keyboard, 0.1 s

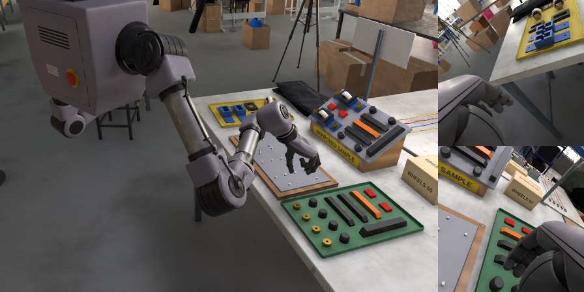R 267 642 964, 0 100 1, 100 0 8, 35, tips 15 22 125, 23 72 125, 5 72 125, -11 40 67, -27 37 60. L -299 641 1482, 0 100 0, -62 0 -79, 96, tips 15 12 123, 26 -105 124, 5 -106 125, -16 -106 122, -40 -102 103. Base. Camera 773, 1 50 86, 100 -2 0

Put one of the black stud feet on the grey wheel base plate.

R> d7 f2 s12 e4
